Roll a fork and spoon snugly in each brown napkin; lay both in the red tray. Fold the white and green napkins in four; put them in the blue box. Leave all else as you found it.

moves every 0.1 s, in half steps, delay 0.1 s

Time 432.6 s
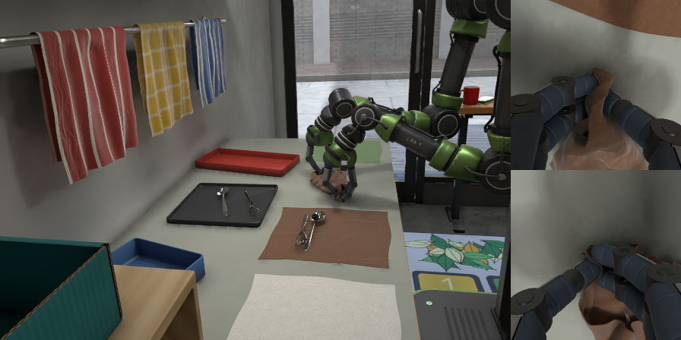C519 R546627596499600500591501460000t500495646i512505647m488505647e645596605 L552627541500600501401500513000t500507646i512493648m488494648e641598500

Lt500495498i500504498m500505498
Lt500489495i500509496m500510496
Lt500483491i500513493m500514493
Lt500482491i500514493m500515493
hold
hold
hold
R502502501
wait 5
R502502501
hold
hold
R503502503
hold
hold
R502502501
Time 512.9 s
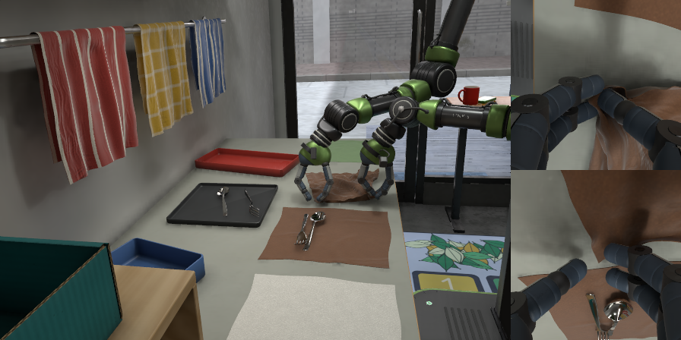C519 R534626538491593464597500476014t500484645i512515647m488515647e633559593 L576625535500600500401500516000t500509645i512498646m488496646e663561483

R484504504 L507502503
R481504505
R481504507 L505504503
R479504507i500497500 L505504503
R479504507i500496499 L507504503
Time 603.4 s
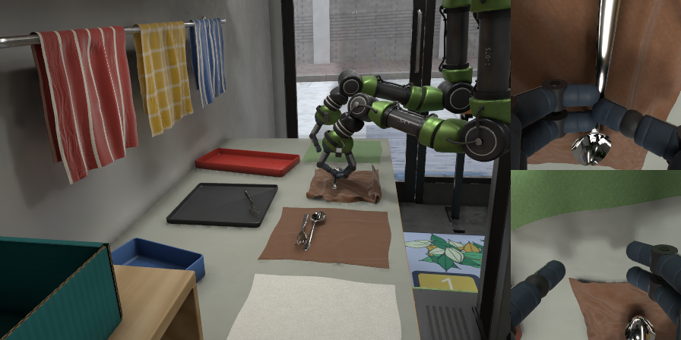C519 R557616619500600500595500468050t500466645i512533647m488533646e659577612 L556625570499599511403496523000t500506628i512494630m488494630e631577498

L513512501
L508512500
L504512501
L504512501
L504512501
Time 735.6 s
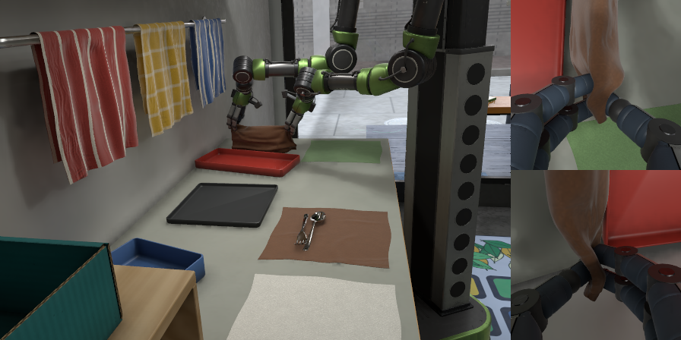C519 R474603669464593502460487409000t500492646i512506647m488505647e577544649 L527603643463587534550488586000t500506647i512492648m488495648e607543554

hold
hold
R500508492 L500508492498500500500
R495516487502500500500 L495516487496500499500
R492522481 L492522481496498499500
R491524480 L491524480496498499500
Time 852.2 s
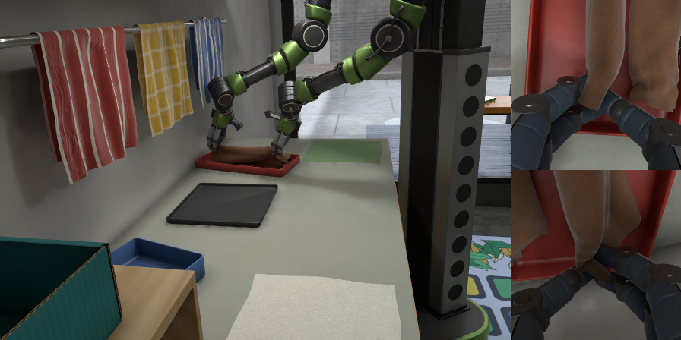C519 R457614641465593510458495409000t500494646i512506647m488506647e549522633 L513614613468592521545496589000t500506646i512495649m488499646e593522550

R512456518497498503500 L512454516
R517458527495498503500 L518458524503502503500
R523458536495498503500 L522460534503500503500
R524458540493498504500 L525460537503500503500
R524460540493496504500 L525460537505500503500
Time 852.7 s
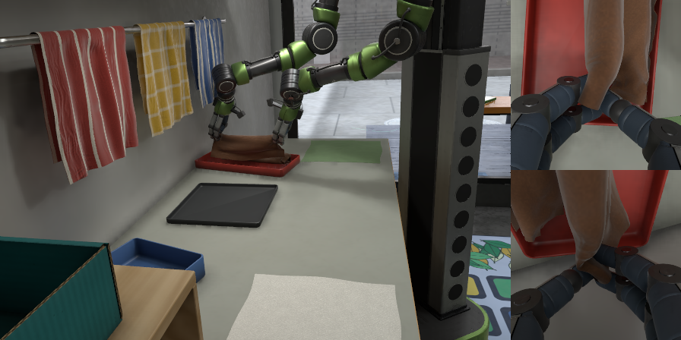C519 R459604646464593507459491409000t500494646i512506647m488506647e557525635 L515604618467591523546495589000t500506646i512495649m488499646e598524549

R524462540 L523462538505502503500
R524474542497498503500 L524474540505502503500
R524486542 L526486541504502501500
R525494543500500502500 L526494541506502501500
R525498543502500500500 L527496543506504501500
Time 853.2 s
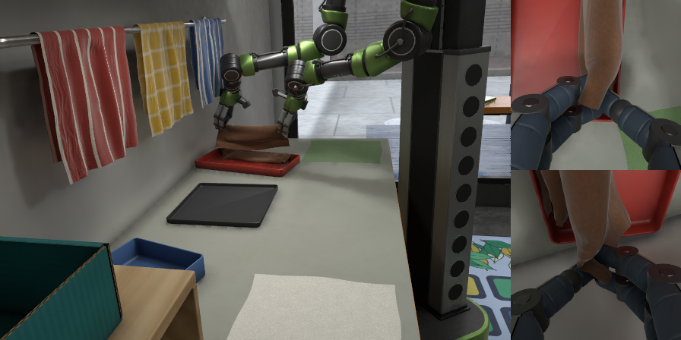C519 R463598654462593503461487409000t500494646i512506647m488506647e566526638 L520599626465590526547493588000t500506646i512495649m488499646e602525549

R525498545 L527498543506504501500
R525498543502502500500 L527498543506504501500
R527498543 L527500543506502501500
R527500543504502499500 L527500543506502501500
R525498543 L527498543508502500500
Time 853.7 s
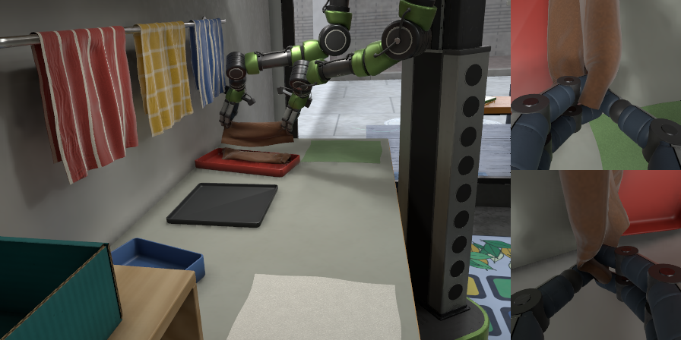C519 R468598663463593504460488409000t500494646i512506647m488506647e570527639 L525598636466589530549489587000t500506646i512495649m488499646e602524551

R525498545 L527498543508502500500
R527500545 L527500543506504501500
R527502543502502500500 L526502539506504501500
R520510530504502499500 L521510528
R510520516506502499500 L514520515
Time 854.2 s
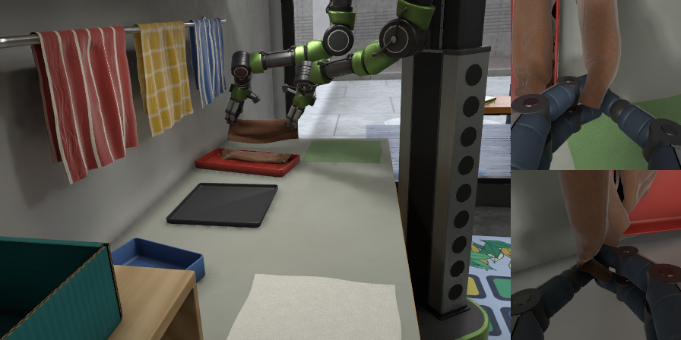C519 R473598672463593505460489409000t500494646i512506647m488506647e573527639 L529598645466587535551485585000t500506646i512495649m488499646e601524554

R506528507506502499500 L508526506
R503530503506502499500 L505530503501500498500
R504532501506502499500 L504532501
R504532501506502499500 L506532501
R506532501505502497500 L506532501502502500500
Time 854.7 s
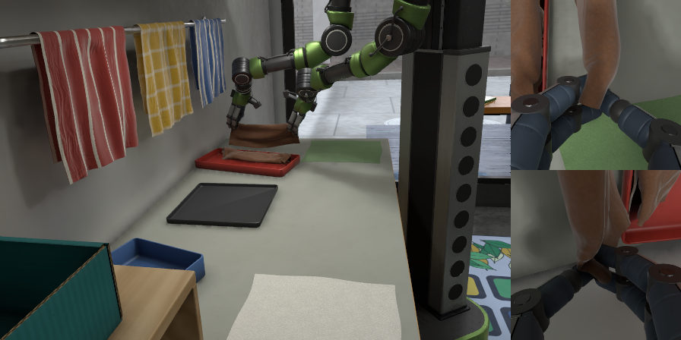C519 R474604674465593510458494409000t500494646i512506647m488506647e572527639 L530604646468587536550484585000t500506646i512495649m488499646e599522557

R504530501 L506530501
R504522501504502499500 L506522499500502498500
hold
hold
R504500499500500500500 L506500499500500500500
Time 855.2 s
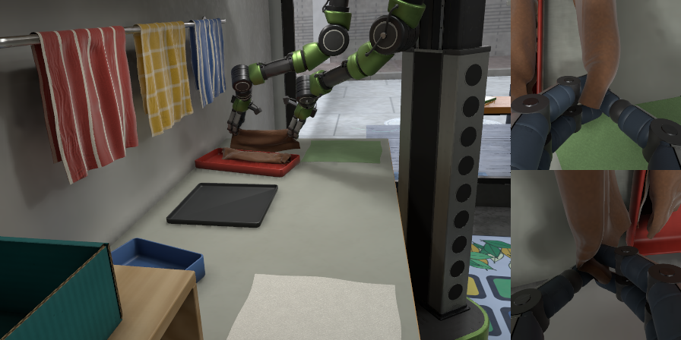C519 R474609674466593512457497410000t500494646i512506647m488506647e569527640 L530609647469588537551483584000t500506646i512495649m488499646e596521560

hold
hold
R502500501
hold
hold
hold
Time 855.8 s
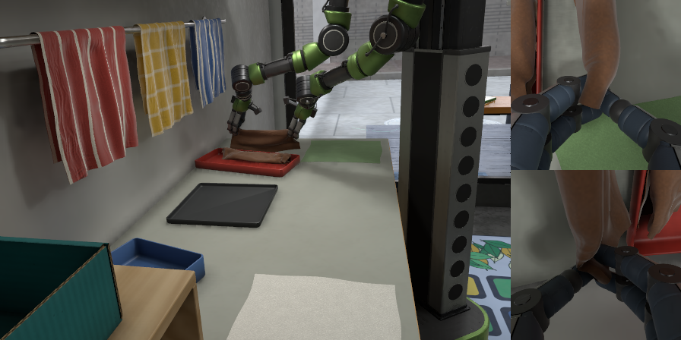C519 R474609675466593512457497410000t500494646i512506647m488506647e569527640 L530609647469588537551483584000t500506646i512495649m488499646e596521560

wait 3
R500502490502500500500 L500504490
R494506483 L496506482498500500500
R490510476504500499500 L492510475
R490512474504502499500 L492510473498498499500
R490512474504502499500 L491512471498498499500
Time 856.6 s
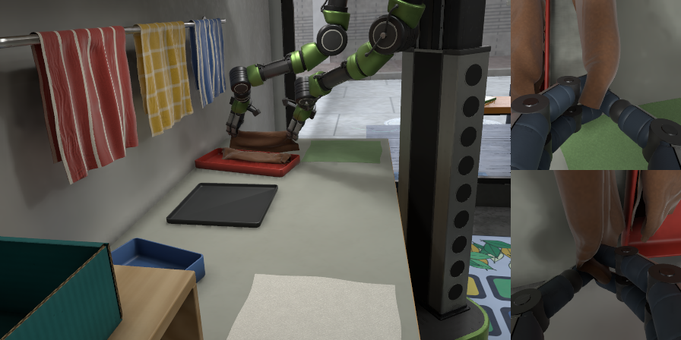C519 R473610672467593514457498410000t500494646i512506647m488506647e568527639 L529610644469588536551483584000t500506646i512495649m488499646e596521559

R490510474 L491510471
R489508470502502500500 L489506470
R486504466502502500500 L488502466498500500500
R483500465504500499500 L487500464496500501500
R485500462 L485500462
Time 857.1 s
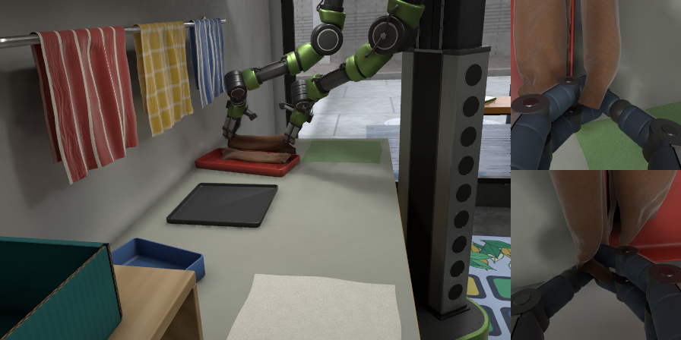C519 R469612666468593516456500410000t500494646i512506647m488506647e563526639 L526612638469588535550484585000t500506646i512495649m488499646e595521557

R485500462501500498500 L484500461498498499500
R485500462502502500500 L485500462
R485498462502502500500 L485500462498498499500
R485500462 L487500462
R483502461502500500500 L486502460496500499500
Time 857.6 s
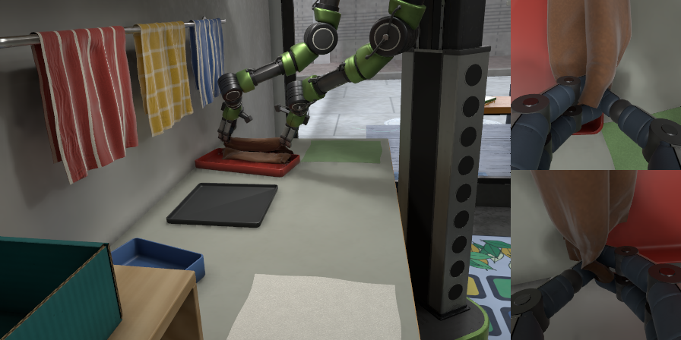C519 R465612658469593518455502411000t500494646i512506647m488506647e558525637 L522612631470589533549485586000t500506646i512495649m488499646e594522555

R484508461 L486506458
R484510461 L484510459496500499500
R486512460 L484512459496498499500
R487514464498500500500 L487516462494498499500
R488516468496498501500 L488518466492496502500
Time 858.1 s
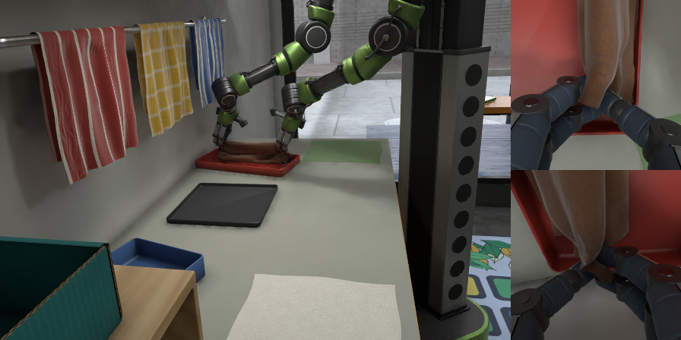C519 R461614650469593519455503411000t500494646i512506647m488506647e551523634 L518614622470590531549487586000t500506646i512495649m488499646e593522553

R489518470494498501500 L489518470492496502500
R491518471495498503500 L491518471490496502500
R492516475495498503500 L492516475490496500500
R495514481495498503500 L495514479490496500500
R496512484495498503500 L495514481490496500500
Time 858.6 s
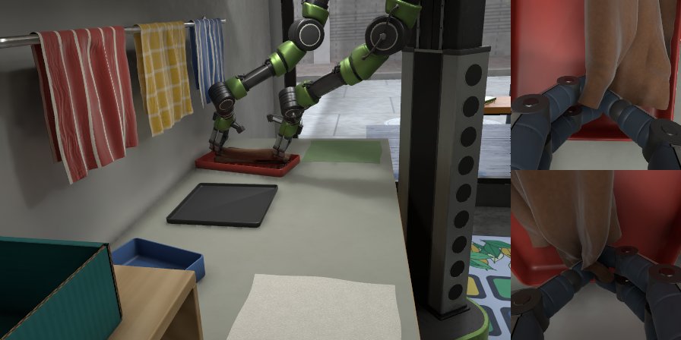C519 R458618644468593516456500410000t500494646i512506647m488506647e546521632 L515618617469592524547492588000t500506646i512495649m488499646e590521553

R497510486495498503500 L498512484492498502500
R500506490 L499508488494498501500
L503502493
hold
hold
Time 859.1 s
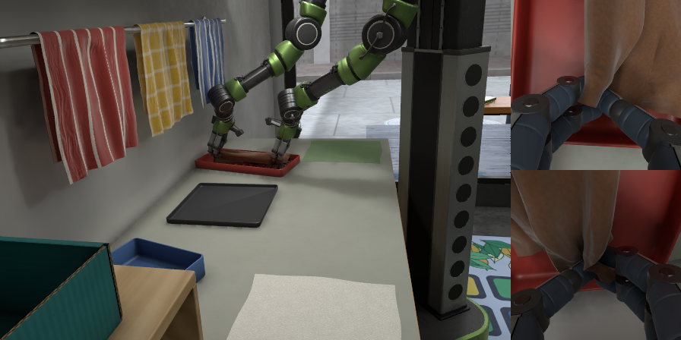C519 R457620642467593513457497410000t500494646i512506647m488506647e543520632 L513621614468593520545497589000t500506646i512495649m488499646e589520553

hold
hold
hold
hold
hold
hold
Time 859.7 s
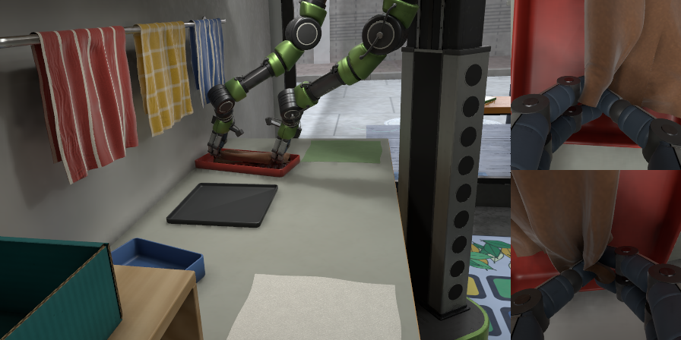C519 R457620642467593513457497410000t500494646i512506647m488506647e543520632 L513621614468593520545497589000t500506646i512495649m488499646e589520553

hold
hold
hold
hold
hold
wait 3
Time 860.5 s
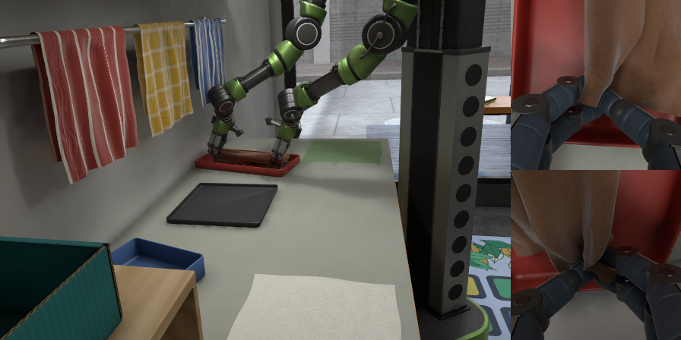C519 R457620642467593513457497410000t500494646i512506647m488506647e543520632 L513621614468593520545497589000t500506646i512495649m488499646e589520553

hold
hold
hold
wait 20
R503496495 L503496493
R500494490 L499494488
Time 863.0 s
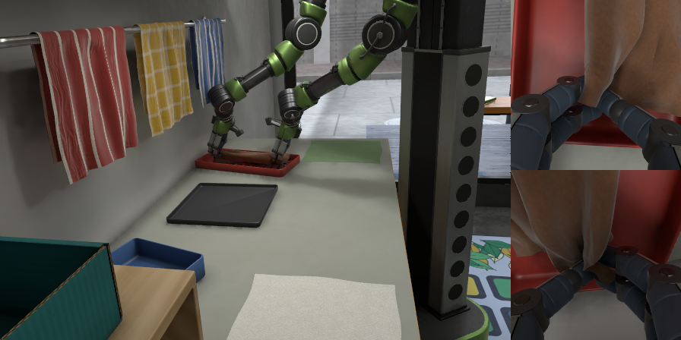C519 R457620642467593513457497410000t500494646i512506647m488506647e543520632 L513621614468593520545497589000t500506646i512495649m488499646e589520553

R497490486 L498492482
R496488484 L498490482
R498488484 L498490482
R498490484 L498492482
R498492484498498500500 L498496482498500500500
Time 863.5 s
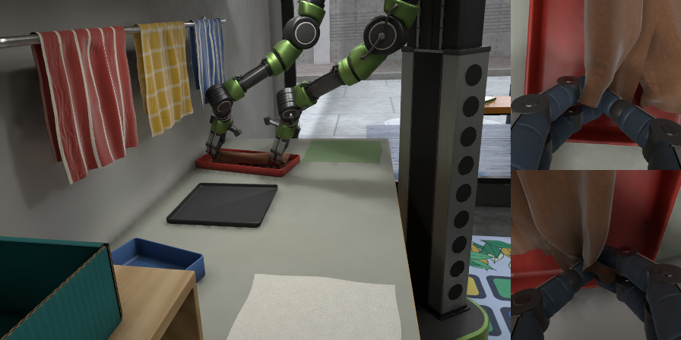C519 R455619639467593513457497410000t500494646i512506647m488506647e542519630 L512619612468593520545497589000t500506646i512495649m488499646e589520552

R499496486 L496498482
R501498485497498503500 L496500482497500503500
R499498486 L498500482497498503500
R500496484497498503500 L498500484
R501496485 L498500484496498501500
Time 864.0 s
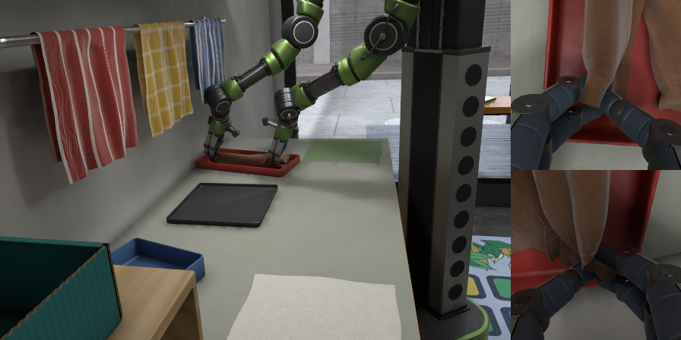C519 R454619636466593511458495410000t500494646i512506647m488506647e540518629 L510619608467593518545498589000t500506646i512495649m488499646e589521551

R504496489
hold
hold
L505498497
hold
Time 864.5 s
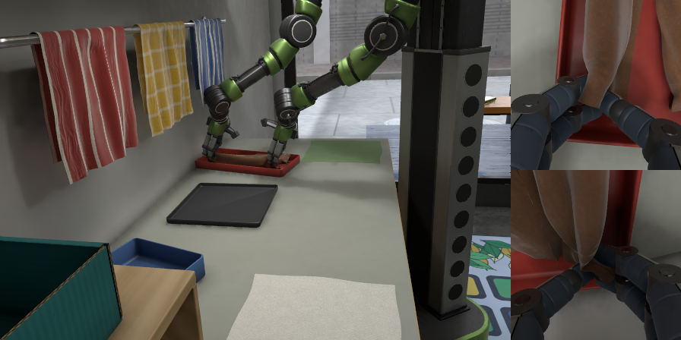C519 R453620634465593510458494409000t500494646i512506647m488506647e539517628 L509620606467593516544500590000t500506646i512495649m488499646e589521551

hold
hold
hold
hold
R508494500
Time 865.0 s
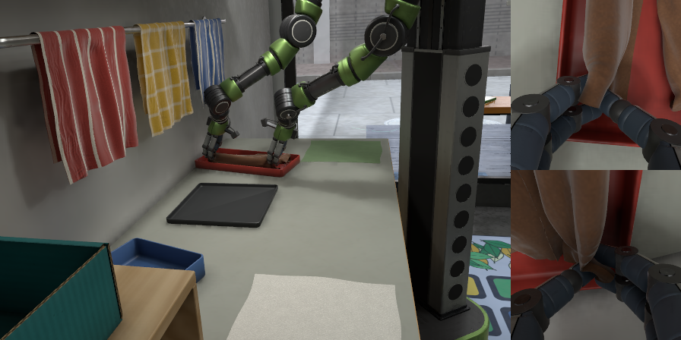C519 R453620634465593510458494409000t500494646i512506647m488506647e539517628 L509620606467593516544500590000t500506646i512495649m488499646e589521550

hold
hold
hold
hold
hold
hold
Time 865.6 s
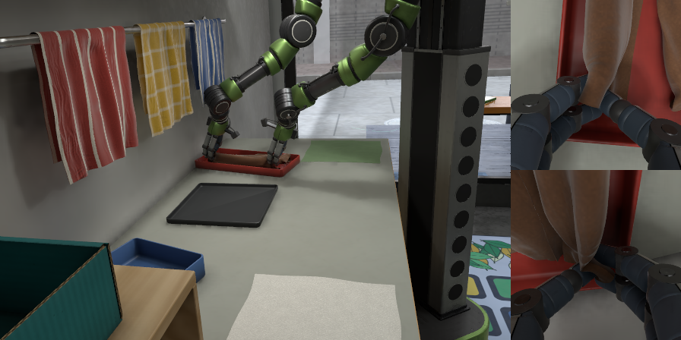C519 R453620634465593510458494409000t500494646i512506647m488506647e539517628 L509620606467593516544500590000t500506646i512495649m488499646e589521550

hold
hold
hold
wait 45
R509496504498498500500 L507500503498500500500
R510500508496498501500 L510504506496498501500
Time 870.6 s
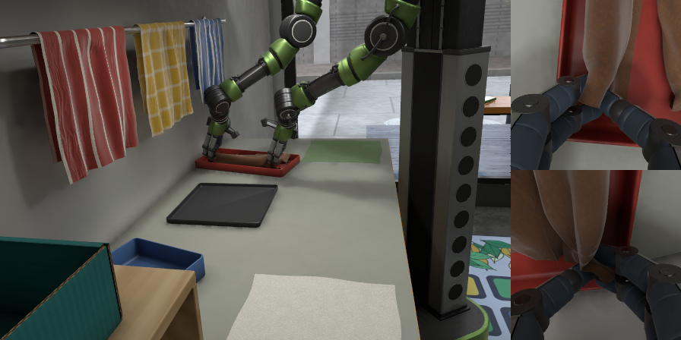C519 R453620634465593510458494409000t500494646i512506647m488506647e539517628 L509620606467593516544500590000t500506646i512495649m488499646e589521550

R513502511494498499500 L511506510
R511502512492498500500 L511506510494498501500
R511502512494498501500 L511506510
R511504512 L510506508494498499500
R512506509497498503500 L508506506
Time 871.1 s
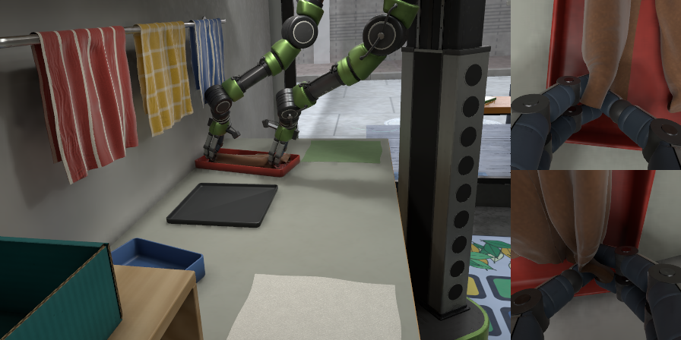C519 R454621635465594506459490409000t500494646i512506647m488506647e540518630 L510621608466593513543503590000t500506646i512495649m488499646e588520552

R512506509 L510506506496498499500
R512506509496498501500 L510506508496500499500
R512506509496498501500 L510506508496500501500
R512506507
L506500501498500500500
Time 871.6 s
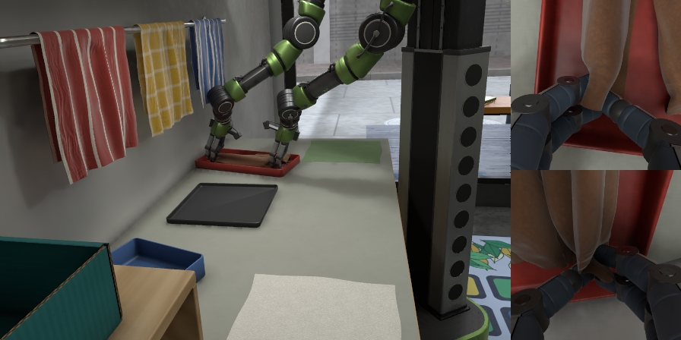C519 R454623637464593503461488409000t500494646i512506647m488506647e542519632 L511623610467594510542506590000t500506646i512495649m488499646e586519555

hold
hold
hold
R506496501 L508496498
hold
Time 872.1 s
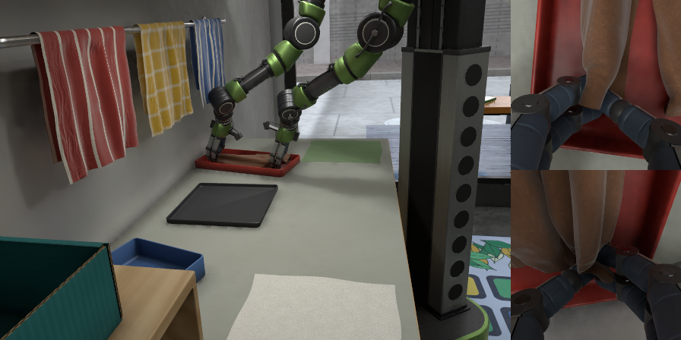C519 R455624637464593502461487409000t500494646i512506647m488506647e542519632 L511624610467594509542506590000t500506646i512495649m488499646e586518555

Rt500509495i500492496m500493496 Lt500491496i500511495m500504498
Rt500503498i500497498m500498498 Lt500497497i500504496m500498499
Rt500497499i500502499m500503499 Lt500503499i500497497m500492500
Rt500495500i500504500m500504500 Lt500505500i500495498m500491501
Rt500494500i500504500m500504500 Lt500506501i500495499
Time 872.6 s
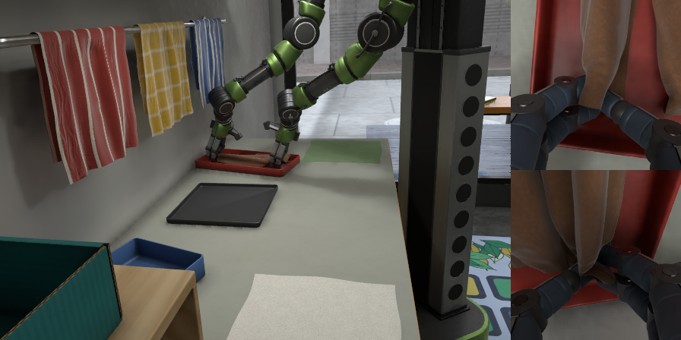C519 R455624638464593502461487409000t500492645i512507646m488507646e542519632 L511624610467594509542506590000t500507645i512493647m488496645e586519555

Ri500504500 Li500495500
Rt500499500i500501500 Lt500502500i500498500
Rt500499500i500501500m500502500 Lm500499500
Rt500498500i500502500m500502500 Lt500502500i500498500m500497500
Rt500499500i500501500 Lt500501500i500499500m500498500
Rt500496500i500504500m500504500 Lt500504500i500496500m500495500
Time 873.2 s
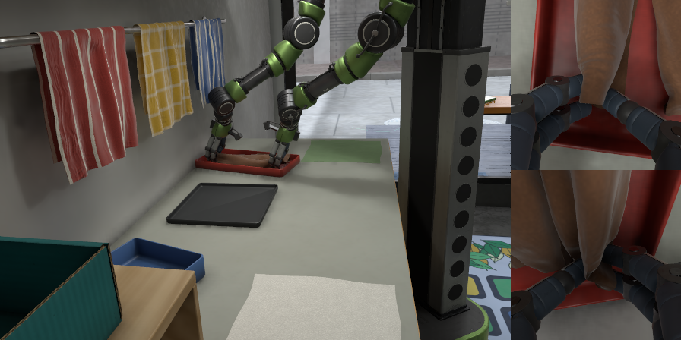C519 R455624638464593502461487409007t500488645i512511646m488511647e542519632 L511624610467594509542506590006t500512645i512489647m488490647e586519555

hold
L506498499
Lt500501500i500499500m500499500
Rt500497500i500503500m500503500 Lt500503500i500497500m500497500
L506496499
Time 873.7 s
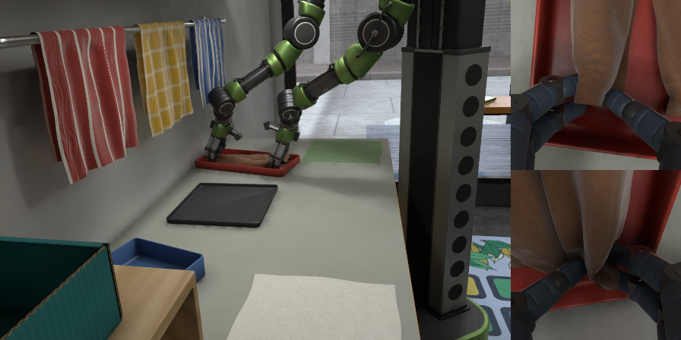C519 R455624638464593502461487409014t500484645i512515646m488515647e542519632 L511624610467594509542506590014t500516645i512485647m488485647e586519555

Lt500502500
hold
R509496502t500497500i500503500m500503500 Lt500503500i500497500m500497500
hold
Rt500498500 Lt500502500
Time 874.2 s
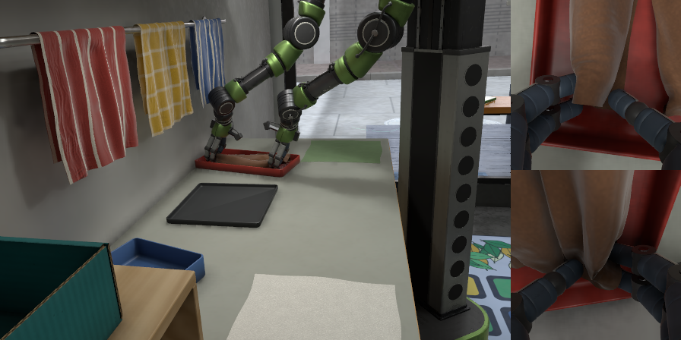C519 R455624638464593502461487409021t500480645i512518646m488519647e542519632 L511624610467594509542506590021t500520645i512482647m488482647e586519555

R506494501
hold
L506496499
R506490501 L506490499
R506482501t500499500i500501500 L506482501502500500500t500501500
R507474503 L508476500504500501500
R507470503m500501500 L506472499i500499500m500499500
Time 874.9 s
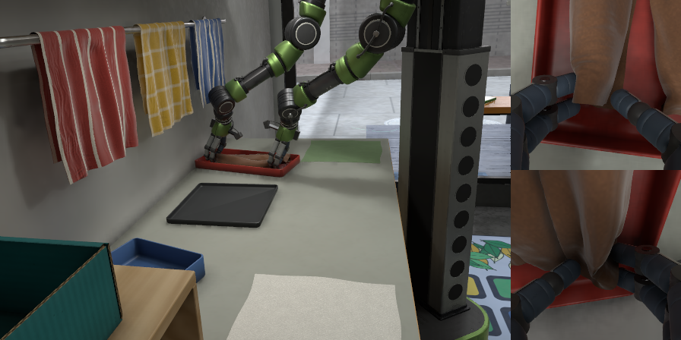C519 R455623638464593502461487409025t500479645i512520647m488520647e543519632 L511623610467594510542506590024t500521645i512480647m488480647e587519555

R507470503 L506472499504502501500
R505470503t500499500i500501500 L506472499504502501500
R505464505499500502500t500497500i500503500m500503500 L509466502506502501500t500503500i500497500m500497500
R511454510t500499500i500501500m500501500 L514454507508502500500t500501500i500499500m500499500
R514444515497498503500t500496500i500504500m500505500 L517442512510504500500t500505500i500495500m500495500
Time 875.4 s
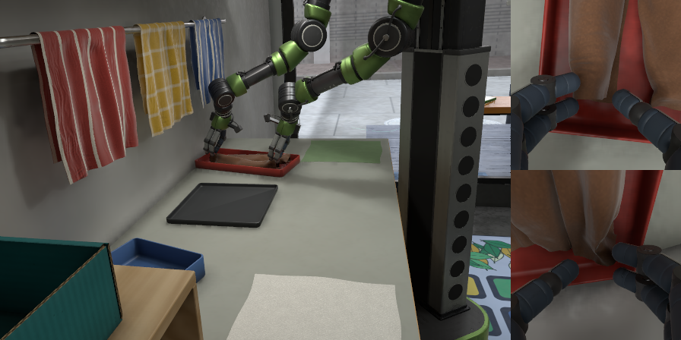C519 R455616639464593502461487409029t500477645i512522647m488522647e548522633 L512616611466593513543503590028t500523646i512478647m488478647e592521552

R519438518495498503500 L520438514513504501500
R516448515t500497500 L517450512511504502500
Ri500502500 L512470505
hold
R504498501
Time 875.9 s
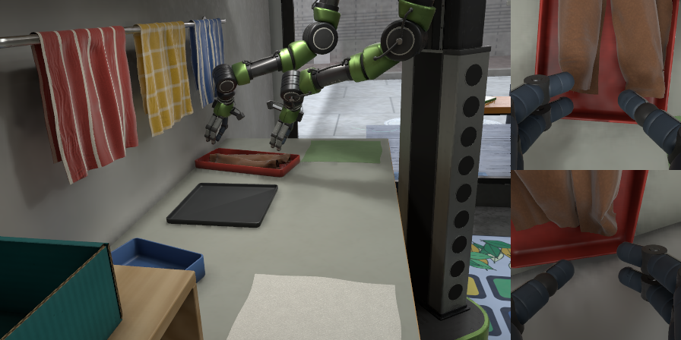C519 R457606641462592499462484409036t500473645i512526647m488526647e557525635 L515607613466592520545497589036t500527646i512474647m488474647e599524548

L502500500
hold
hold
R508508508499500496500t500501500i500499500m500499500
R510518518498500492500t500504499i500496499m500496499
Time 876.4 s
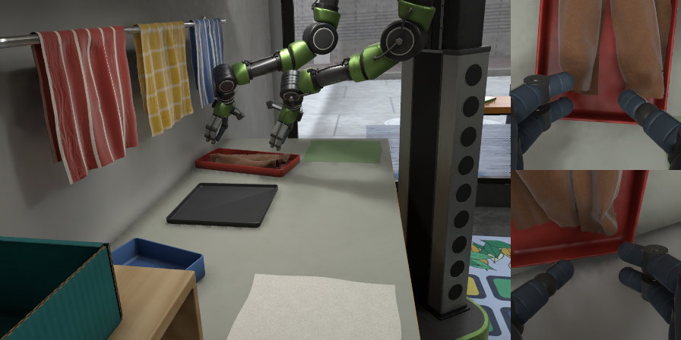C519 R457606641462593499462484409036t500473645i512526647m488526647e558525635 L514606613466592520545497589036t500527646i512474647m488474647e599524547

R512526526498500490500t500503500i500497500m500497500
R515528529495500489500m500497499
R515528529495502489500t500502500i500498500m500498500
R515528529497502488500
R513526522498500490500t500505499i500496499m500496500
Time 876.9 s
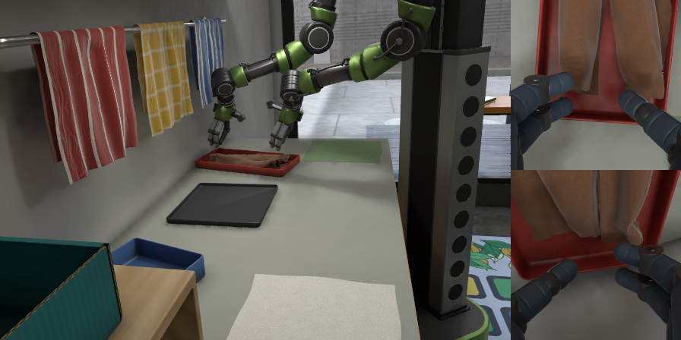C519 R459612647469595497461484410029t500477645i512523647m488523646e554524637 L514606613466592520545497589036t500527646i512474647m488474647e599524547

R509524512498500490500t500500501i500499500m500500501
R507522504496500493500t500503499i500497499m500498499
R505522503496500493500t500500501i500499501m500499501
R505522503496500493500t500503499i500498500m500497499
R505518503496500493500t500505499i500497499m500496499
